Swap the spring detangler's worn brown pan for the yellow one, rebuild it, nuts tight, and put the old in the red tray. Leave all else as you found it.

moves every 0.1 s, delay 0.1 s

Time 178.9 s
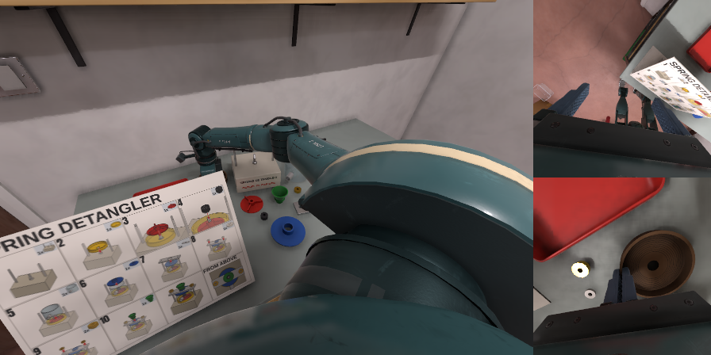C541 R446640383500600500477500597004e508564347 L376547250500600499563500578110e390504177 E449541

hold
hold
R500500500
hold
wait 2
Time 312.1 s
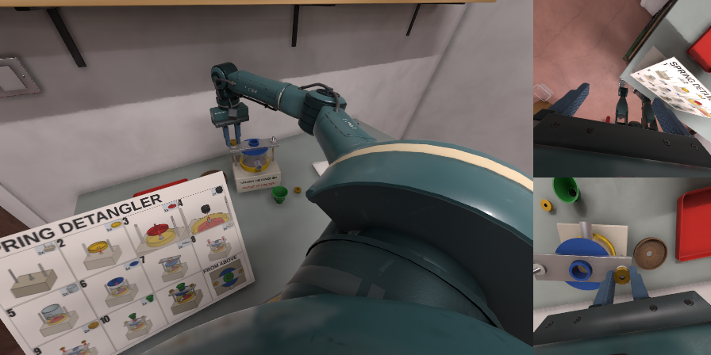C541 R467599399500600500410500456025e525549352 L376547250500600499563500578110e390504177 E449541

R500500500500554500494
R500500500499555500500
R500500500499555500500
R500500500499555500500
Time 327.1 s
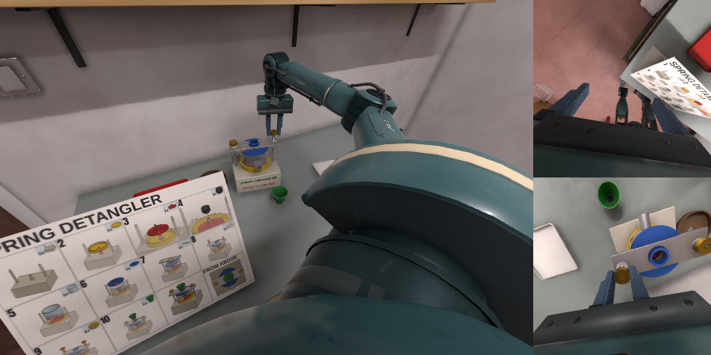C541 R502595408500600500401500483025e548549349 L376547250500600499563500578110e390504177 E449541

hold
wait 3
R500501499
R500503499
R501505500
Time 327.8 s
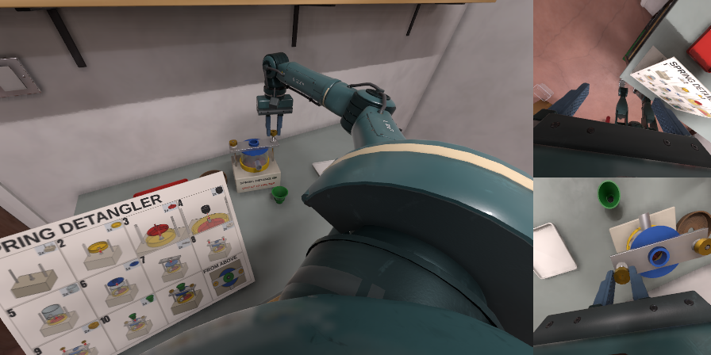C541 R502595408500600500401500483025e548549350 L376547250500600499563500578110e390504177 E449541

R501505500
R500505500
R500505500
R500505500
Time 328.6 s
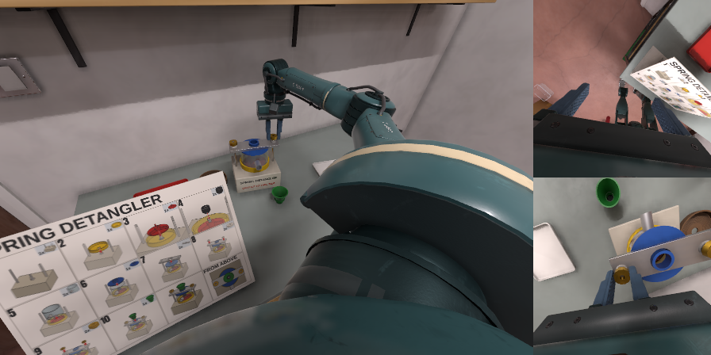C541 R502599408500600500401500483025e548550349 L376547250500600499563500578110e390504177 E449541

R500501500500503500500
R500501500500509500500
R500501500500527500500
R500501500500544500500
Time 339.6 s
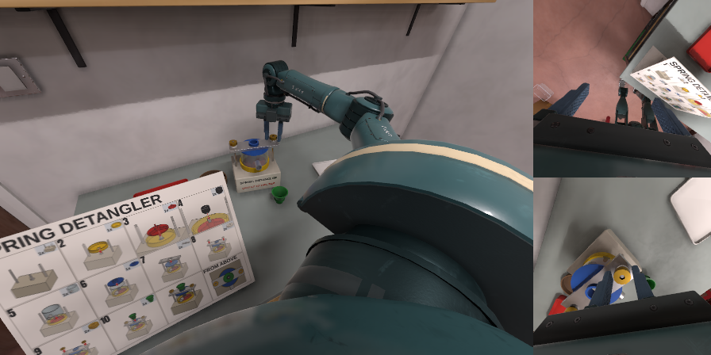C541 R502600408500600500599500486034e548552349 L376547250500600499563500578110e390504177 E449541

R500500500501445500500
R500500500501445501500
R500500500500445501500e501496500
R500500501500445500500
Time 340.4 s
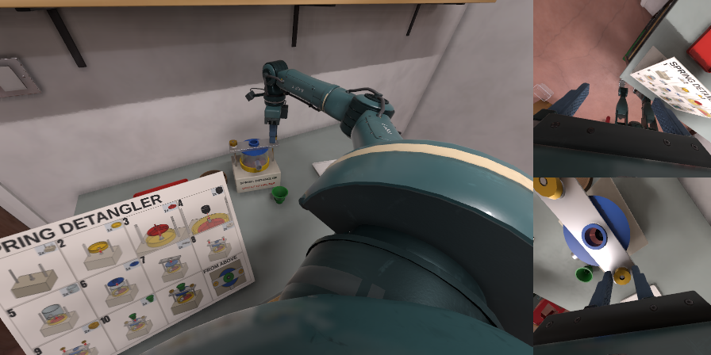C541 R502600408500600500504500600034e548551349 L376547250500600499563500578110e390504177 E449541

R500500500500445500500
R500500500501444500500
R500500500501444500500
R500500500500445500500
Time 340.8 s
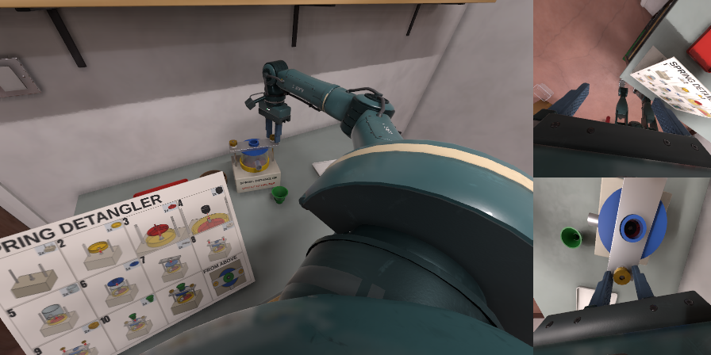C541 R502600408500600500428500570034e548551349 L376547250500600499563500578110e390504177 E449541

R500500500500445500500
R500500500500445500500
R500500500501449500486
R500500500500471500500
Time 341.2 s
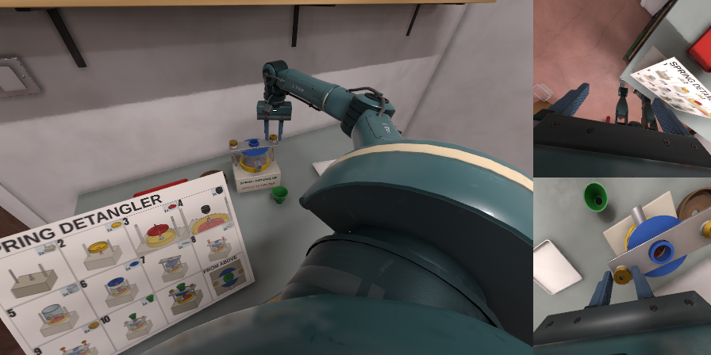C541 R502600408500600500400500494034e548551349 L376547250500600499563500578110e390504177 E449541

R500500500500498500500
R500500500500526500500
R500500500500546500500
R500500500499554500500
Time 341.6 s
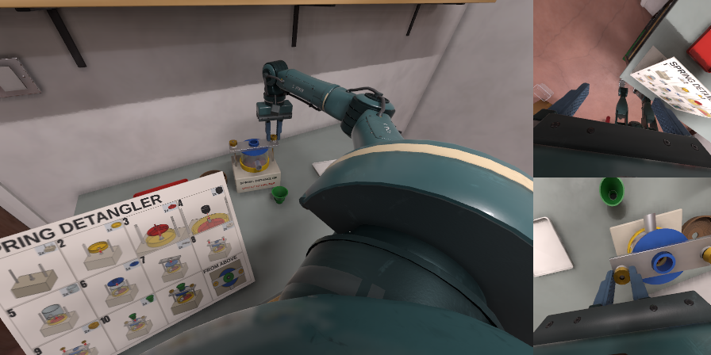C541 R502600408500600500401500485025e548551349 L376547250500600499563500578110e390504177 E449541

R500500500499555500500
R500500500499555500500
R500500500500555500500
R500500500499555500500e501496500
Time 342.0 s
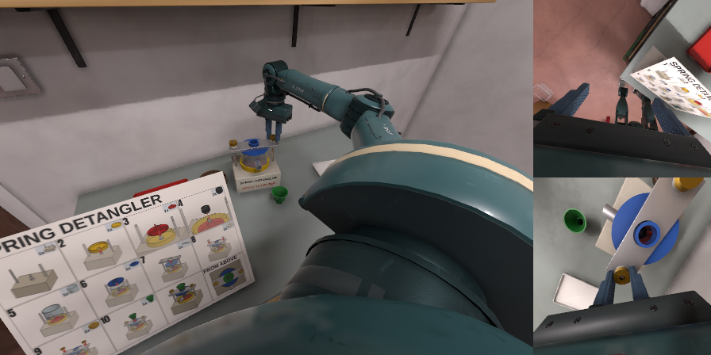C541 R502600408500600500422500562025e548551349 L376547250500600499563500578110e390504177 E449541

R500500500499555500500
R500500500499556499500
R500500500499556499500
R500500500499555500500
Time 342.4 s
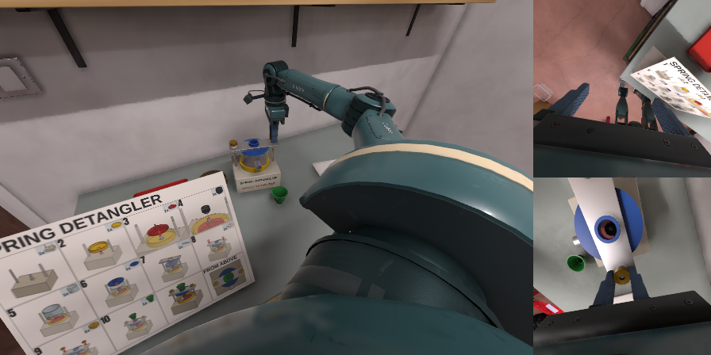C541 R502600408500600500494500600025e548551349 L376547250500600499563500578110e390504177 E449541

R500500500499555500500
R500500500499555500500
R500500500499555500500
R500501500499555500500
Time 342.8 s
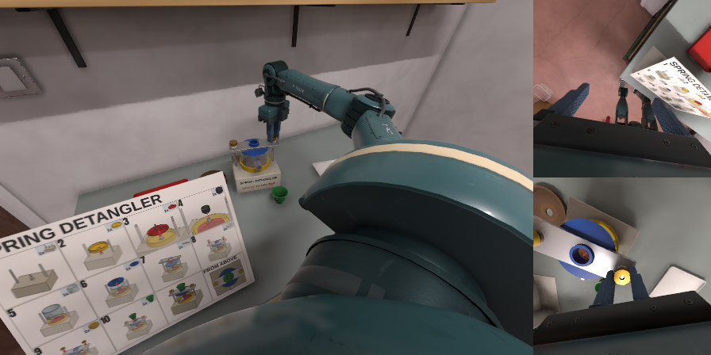C541 R502600408500600501570500571025e548551349 L376547250500600499563500578110e390504177 E449541

R500501500499556500500
R500501500499556500500
R500501499499555500500
R500501499499555500500
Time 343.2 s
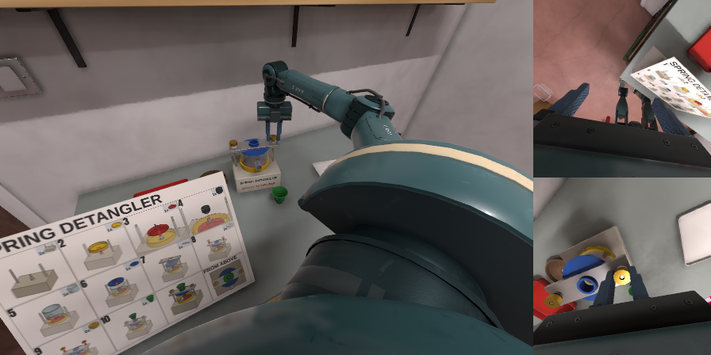C541 R502600408500600501600500495025e548552349 L376547250500600499563500578110e390504177 E449541

R500501499498555500500
R500501500498555500500
R500501500499556500500
R500501500499556500500
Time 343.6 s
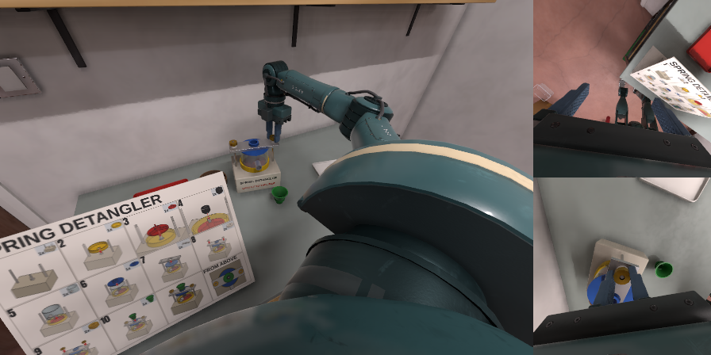C541 R502600408500600500564500423025e548552349 L376547250500600499563500578110e389504177 E449541

R500501500499555500500
R500501499499555500500
R500501499499551500500
R500501499499532500500
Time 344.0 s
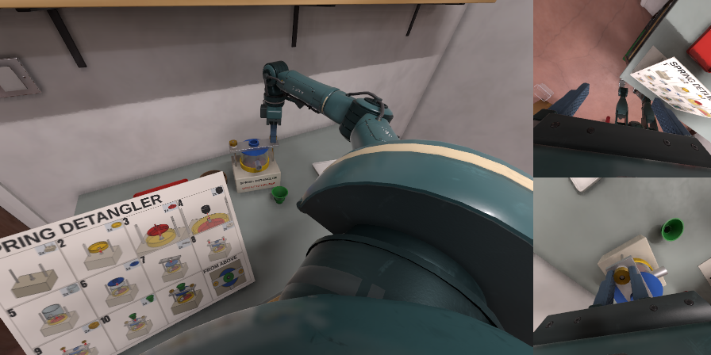C541 R502600408500600501485501401025e548553349 L376547250500600499563500578110e390504177 E449541

hold
R500501500499502500500
hold
hold
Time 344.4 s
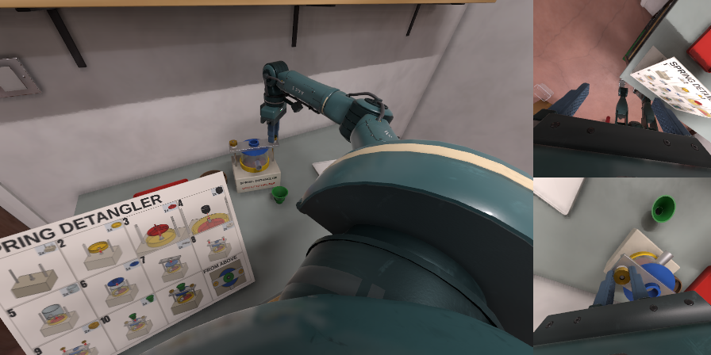C541 R502600408500600501457501410025e548553349 L376547250500600499563500578110e390504177 E449541

R500501499499497500510
R500501499499490500509
R500501500499472500500
R500499500500454500500
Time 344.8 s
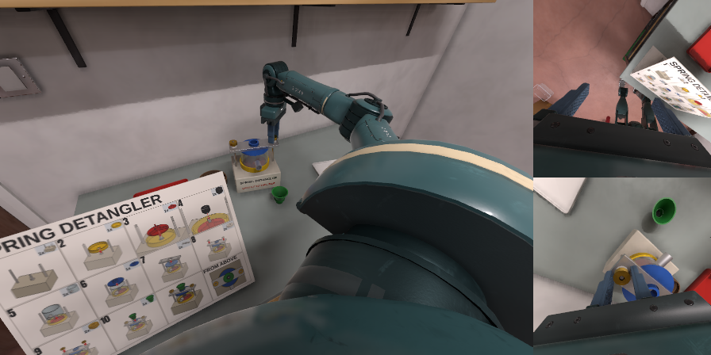C541 R502600407500600500463500407034e548553349 L376547250500600499563500578110e390504177 E449541

R500499500500446501500
R500500500501445501500
R500500500501445500500
R500500500501445500500
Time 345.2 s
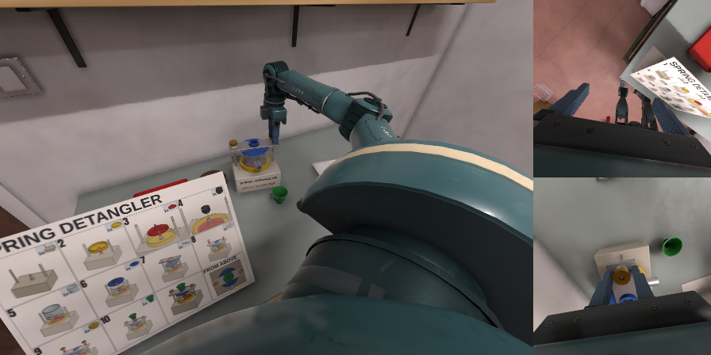C541 R502600408500600500537500407034e548553349 L376547250500600499563500578110e390504177 E449541

R499500500500445500500
R500500500500445500500
R500500500501445501500
R500500501501445501500
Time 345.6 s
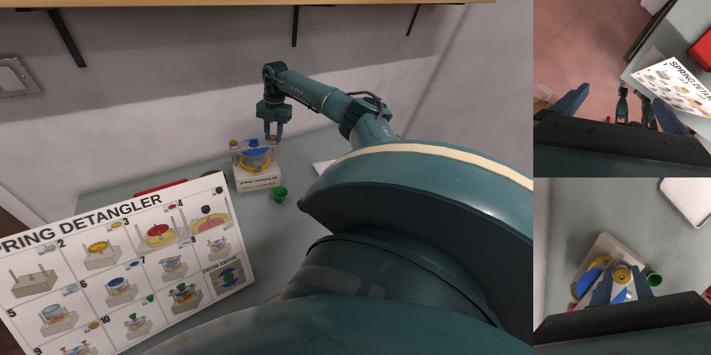C541 R502600407500600500594500465034e548553349 L376547250500600499563500578110e390504177 E449541

R501500500501445500500e501495501
R500500500501445500500
R500499500500445500500
R500500500500445500500
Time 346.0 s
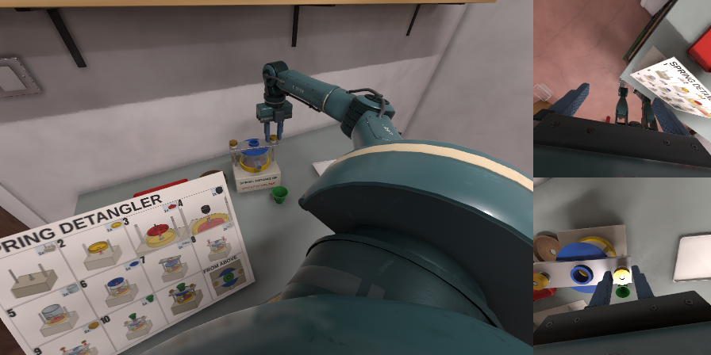C541 R502600408500600500589500546034e548551349 L376547250500600499563500578110e390504177 E449541

R500500500501445501500
R500500500501445501500
R500500500500445500500
R499500500500444500500
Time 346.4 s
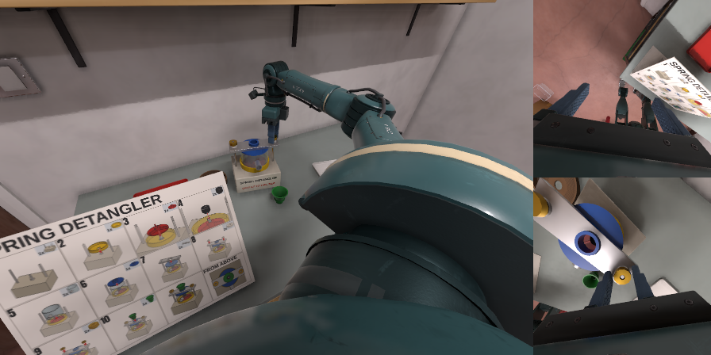C541 R502600407500600500525500597034e549551349 L376547250500600499563500578110e389504177 E449541

R500500500501445500500
R501500500501445501500
R501500500500445500500
R500500500500445500500
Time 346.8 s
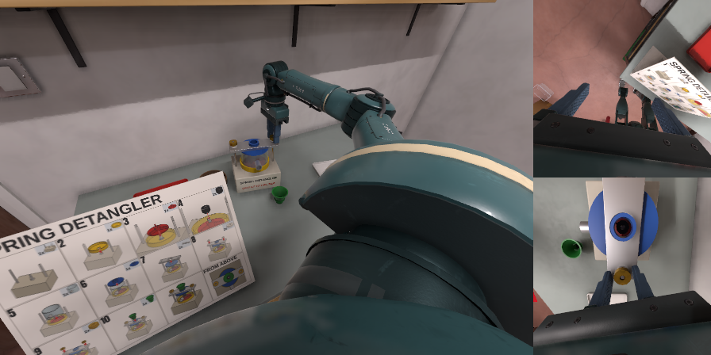C541 R502600408500600500445500583034e549551349 L376547250500600499563500578110e390504177 E449541

R499500500500445500500
R500500500501445500500
R500500500501444500500
R500500500500449500486
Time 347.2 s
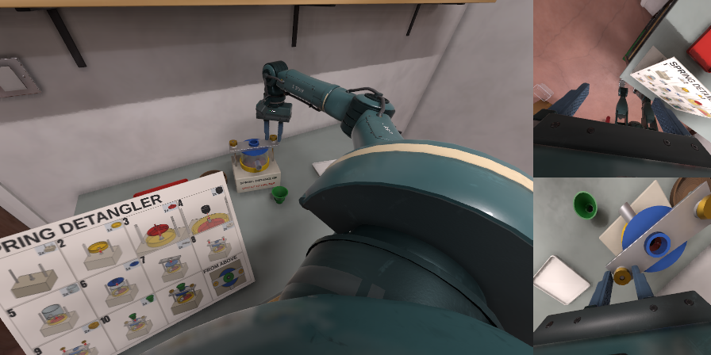C541 R502600407500600500401500515034e548551349 L376547250500600499563500578110e390504177 E449541

R499500500500471500500
R500500500500498500500
R500500500500525500500
R500500500499546500500
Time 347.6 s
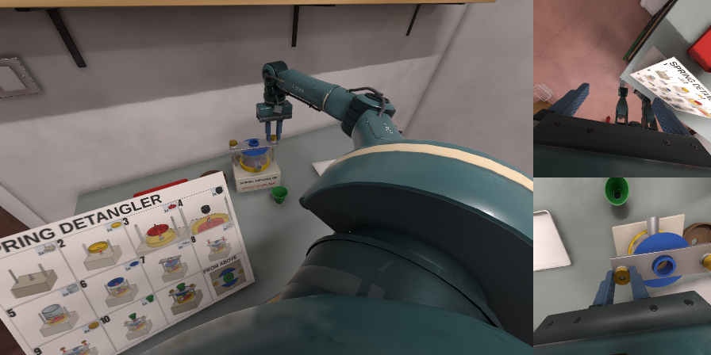C541 R502600408500600500404500472026e548551349 L376547250500600499563500578110e389504177 E449541

R500500500499554500494
R500500500500555500500
R500500500500555500500
R500500500499555500500
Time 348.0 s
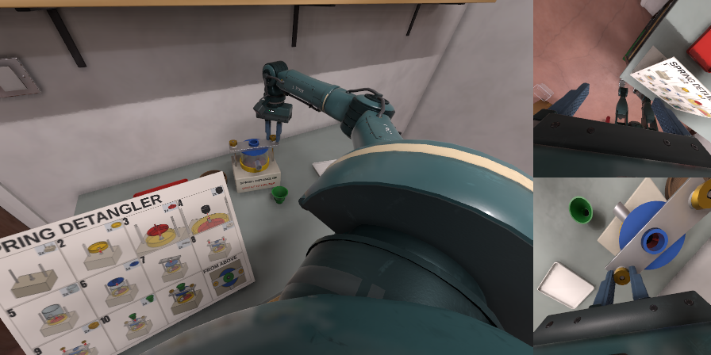C541 R502600408500600500411500545025e548551349 L376547250500600499563500578110e390504177 E449541

R500500500499555500500e500498500
R500500500499555500500
R500500500499556500500
R500500500499556499500
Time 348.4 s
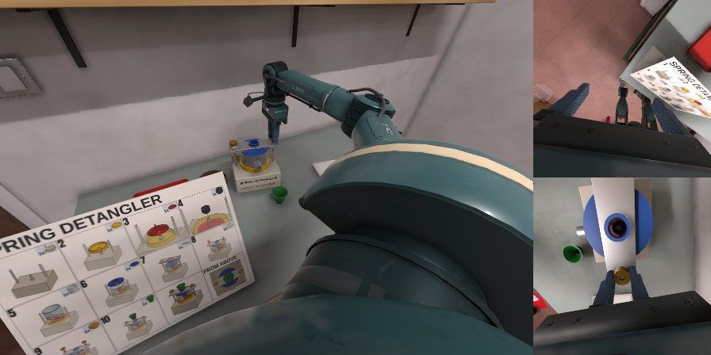C541 R502600408500600500473499596025e549551349 L376547250500600499563500578110e390504177 E449541

R500500499499555499500
R500500499499555500500
R500500499499555500500
R500500499499555500500
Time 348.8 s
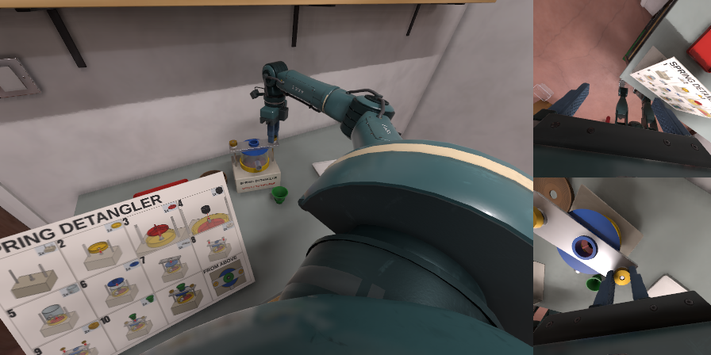C541 R502600408500600501554499584025e548552349 L376547249500600499563500578110e390504177 E449541

R500500499499555500500
R500500499498555500500
R500500499498555501500
R500500499499556500500
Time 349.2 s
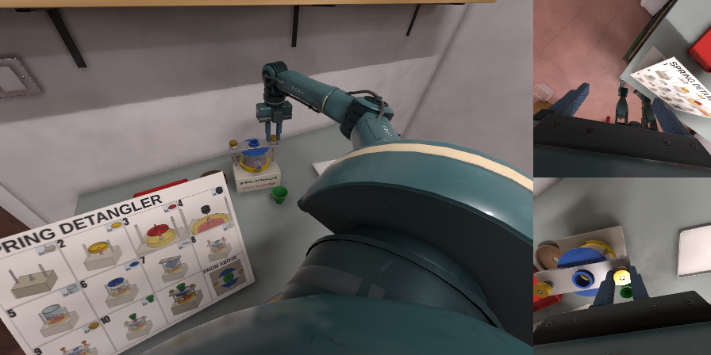C541 R502600408501600501599499516025e548552349 L376547250500600499563500578110e389504177 E449541

R500500499499556500500
R500500499499555500500
R500500499499555500500e501498500
R500500499499555500500
